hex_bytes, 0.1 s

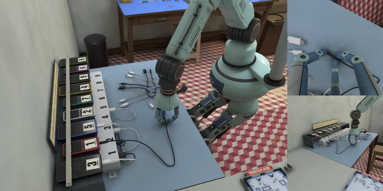R 87 655 597, 1 100 1, 13 1 -99, 25, tips 0 -34 147, 12 7 147, -12 7 147. Base. Camera 672, 0 66 75, 100 0 0

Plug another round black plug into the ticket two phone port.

801802807800800800D3D8008047F2800800800800800800800800800
